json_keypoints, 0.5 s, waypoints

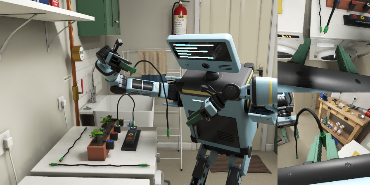R 543 -192 1303, 22 94 -26, 91 -10 40, 11. L 434 31 1085, 30 -72 -62, -92 -39 1, 55. Base. Camera 1403 499 1447, -78 -59 -22, -60 80 -2
{"right": {"points": [517.4, -305.4, 1334.8, 529.1, -190.9, 1297.2, 557.7, -194.0, 1309.8]}, "left": {"points": [399.0, 117.4, 1160.0, 400.0, 16.1, 1085.6, 469.0, 45.1, 1084.7]}, "base": [0.0, 0.0, 0.000]}

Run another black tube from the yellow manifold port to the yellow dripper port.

{"right": {"points": [517.4, -305.0, 1334.9, 534.1, -191.1, 1299.6, 552.6, -193.1, 1307.7]}, "left": {"points": [398.9, 118.3, 1159.4, 400.8, 16.7, 1085.4, 469.8, 46.0, 1084.8]}, "base": [7.8, 18.9, -0.141]}
